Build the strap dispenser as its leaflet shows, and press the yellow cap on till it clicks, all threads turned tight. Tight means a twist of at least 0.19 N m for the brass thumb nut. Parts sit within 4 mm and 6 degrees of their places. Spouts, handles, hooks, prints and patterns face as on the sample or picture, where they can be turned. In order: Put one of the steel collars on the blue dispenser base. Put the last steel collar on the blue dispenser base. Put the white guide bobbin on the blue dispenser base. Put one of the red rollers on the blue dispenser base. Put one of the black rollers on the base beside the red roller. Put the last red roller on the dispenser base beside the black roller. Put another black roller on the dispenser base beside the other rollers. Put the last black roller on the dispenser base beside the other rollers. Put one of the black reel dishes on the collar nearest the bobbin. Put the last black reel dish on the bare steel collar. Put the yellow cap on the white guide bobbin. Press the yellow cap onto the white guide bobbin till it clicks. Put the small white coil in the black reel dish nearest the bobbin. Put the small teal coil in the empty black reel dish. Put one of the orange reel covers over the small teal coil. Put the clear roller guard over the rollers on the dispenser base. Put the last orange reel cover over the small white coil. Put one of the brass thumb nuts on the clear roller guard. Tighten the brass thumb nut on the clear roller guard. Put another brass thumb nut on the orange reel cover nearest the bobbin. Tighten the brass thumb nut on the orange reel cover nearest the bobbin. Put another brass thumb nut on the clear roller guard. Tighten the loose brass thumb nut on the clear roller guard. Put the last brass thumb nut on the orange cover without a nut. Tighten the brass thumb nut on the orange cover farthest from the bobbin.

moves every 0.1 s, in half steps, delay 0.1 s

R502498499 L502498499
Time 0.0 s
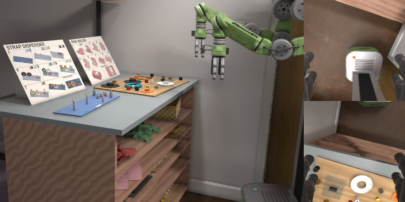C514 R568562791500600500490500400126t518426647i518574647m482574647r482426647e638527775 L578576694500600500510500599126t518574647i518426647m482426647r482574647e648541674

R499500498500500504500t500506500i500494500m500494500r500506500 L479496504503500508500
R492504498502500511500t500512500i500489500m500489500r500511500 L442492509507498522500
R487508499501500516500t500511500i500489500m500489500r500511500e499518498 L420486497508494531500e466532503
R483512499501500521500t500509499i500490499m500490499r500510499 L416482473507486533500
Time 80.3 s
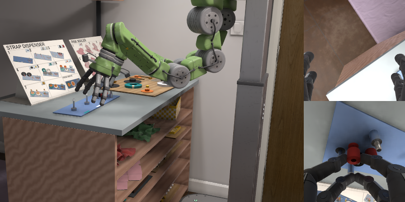C514 R435602707453588494512499401015t519484646i518515646m482505646r482495646e537573718 L440580581462591483444492582126t518574647i518426647m482426647r482574647e523566618

R504508502
R504508502t500512495i500483493m500482491r500518491
R501506502t500504498i500494498m500494497r500506497
Rt500499500i500501500m500501500r500499500
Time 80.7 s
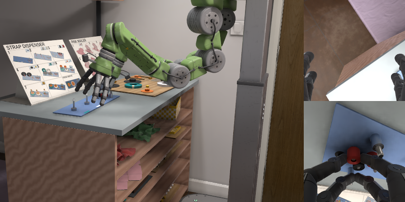C514 R435604707453588494512499401015t519484646i518515646m482506646r482495647e537574718 L440580581462591483444492582126t518574647i518426647m482426647r482574647e523566618

R503500501t500499500i500501500m500501500r500499500
Rt500498500i500502500m500501500r500499500
Rt500498500i500502500m500502500r500498500
Rt500494500i500505500m500507500r500493500
Rt500494501i500506500m500514500r500487500
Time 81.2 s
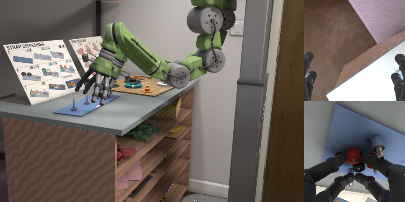C514 R435604707453588494512499401022t519480646i518518647m482509647r482492647e538574718 L440580581462591483444492582126t518574647i518426647m482426647r482574647e523566618

Ri500504500r500487500
Rt499495501i500501500
Ri500501500
Rt499495500
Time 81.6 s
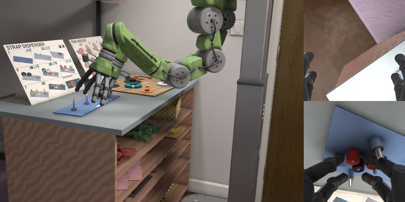C514 R436605707453588494512499401030t519476646i518522646m482521647r482479647e538574718 L440580581462591483444492582126t518574647i518426647m482426647r482574647e523566618

hold
hold
Rt500501500
hold
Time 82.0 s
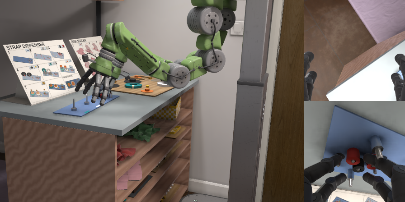C514 R435604707453588494512499401034t518472646i518522646m482522647r482478647e538574718 L440580581462591483444492582126t518574647i518426647m482426647r482574647e523566618

Rt500502500
hold
R503496501
R503480501t501501500
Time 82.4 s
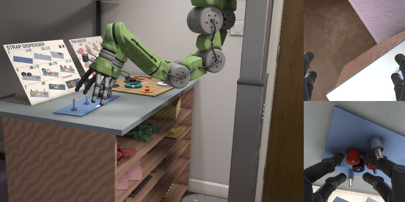C514 R435604707453588494512499401033t518474647i518523646m482522647r482478647e538574718 L440580581462591483444492582126t518574647i518426647m482426647r482574647e523566618

R503460505t501498500i500502500m500503500r500497500
R510440522500504500500t500499500
R517432546502510499500t500501500
R527454573501516497500
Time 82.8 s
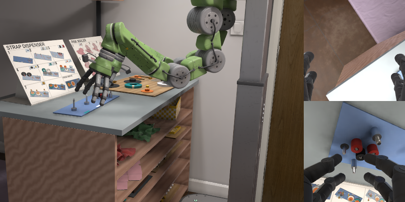C514 R437593712453588496508500400035t519473647i518524647m482524647r482475647e536571720 L440580581462591483444492582126t518574647i518426647m482426647r482574647e523566618

R536484593500520496500t500502500
R538498604501522497500
R538500604501522497500
R539500603500522496500
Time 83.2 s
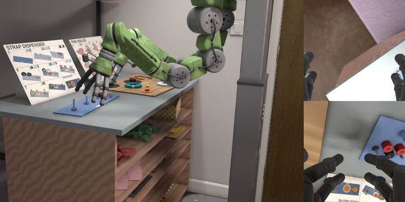C514 R445591733455589503492499400033t519475647i518524647m482525647r482475647e541573727 L440580581462591483444492582126t518574647i518426647m482426647r482574647e523566618

R538500604501524497500
R538502604501524497500
R538500601501522497500
R538500601501522497500
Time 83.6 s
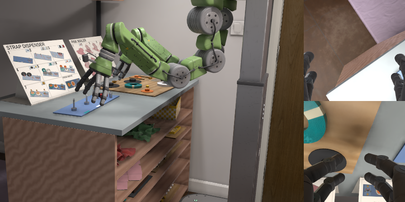C514 R454591756458590510476499403033t519475647i518524647m482525647r482475647e545574734 L440580581462591483444492582126t518574647i518426647m482426647r482574647e523566618

R538502601501522497500
R539502603500522496500
R539502603500522496500
R538500601501522497500
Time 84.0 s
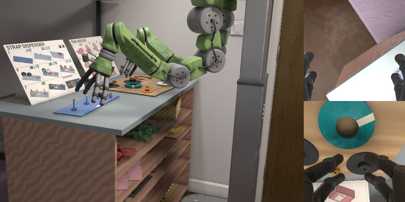C514 R462592778462591516460499408033t519475647i518524647m482525647r482475647e547574741 L440580581462591483444492582126t518574647i518426647m482426647r482574647e523566618

R538500601501524497500
R538500601501522497500
R538500601499522498500
R538500601499522498500
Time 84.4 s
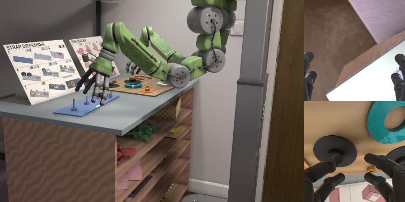C514 R471592801467592521445499417033t519475647i518524647m482525647r482475647e548572750 L440580581462591483444492582126t518574647i518426647m482426647r482574647e523566618

R538500601501522497500
R540500600501522497500
R539500598499522498500
R540500600499522498500
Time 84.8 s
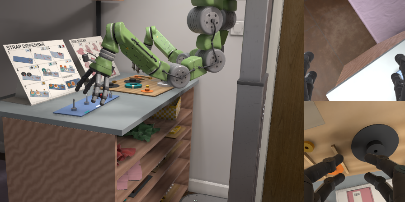C514 R480593823473593525432499427033t519475647i518524647m482525647r482475647e548568760 L440580581462591483444492582126t518574647i518426647m482426647r482574647e523566618

R540500600501522497500
R540500600501524497500
R539500598500524500500
R538498597500522500500
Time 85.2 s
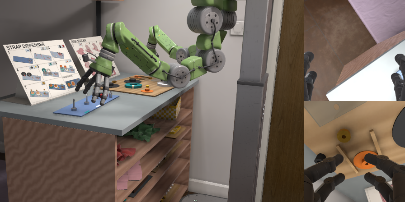C514 R489593846479594528420500440033t519475647i518524647m482525647r482475647e548561772 L440580581462591483444492582126t518574647i518426647m482426647r482574647e523566618

R536500593499520498500
R531504578500516500500
R525508558502512499500
R515516531502508499500
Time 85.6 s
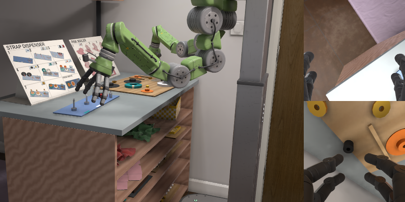C514 R496595863483594529413500450033t519475647i518524647m482525647r482475647e548553782 L440580581461591483444492582126t518574647i518426647m482426647r482574647e523566618

R504520510
R499514498
hold
hold
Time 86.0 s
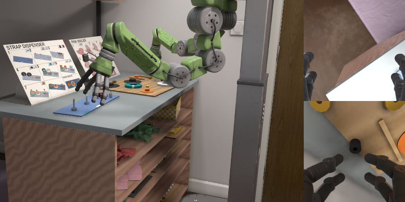C514 R496598865484594530412500452033t519475647i518524647m482525647r482475647e548554782 L440580581462591483444492582126t518574647i518426647m482426647r482574647e523566618

hold
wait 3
R502498496
hold
hold
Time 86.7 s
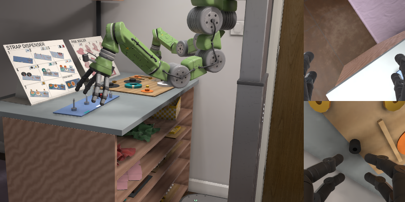C514 R496598864484594530413500452033t519475647i518524647m482525647r482475647e548554782 L440580581462591483444492582126t518574647i518426647m482426647r482574647e523566618

hold
R501506497
R501516497
R501522497
R501524497t500503500i500497500m500496499r500504499
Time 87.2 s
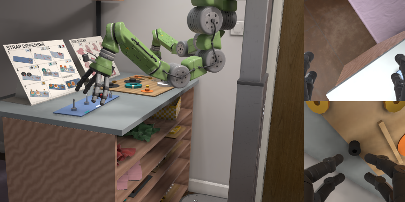C514 R496601864484594530413500452033t519475647i518524647m482525647r482475647e548555781 L440580581462591483444492582126t518574647i518426647m482426647r482574647e523566618

R501520497499500503500t500505500i500495500m500494499r500506499
R501514497t500505500r500506500
R503506498t500505500i500495500m500496500r500505500
Rt500505500i500495500m500496500r500505500
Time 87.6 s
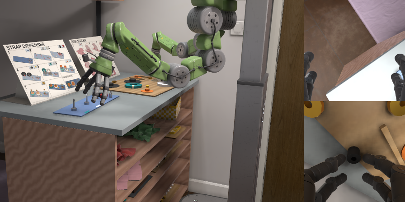C514 R496605864483594530413499452024t519480646i518520647m482520646r482481647e549556781 L440580581462591483444492582126t518574647i518426647m482426647r482574647e523566618

Rm500496500
Rt500505498i500492497m500493498r500508497
Rt500510495i500483493m500486494r500515493
Rt500515493i500477489m500481491r500520490
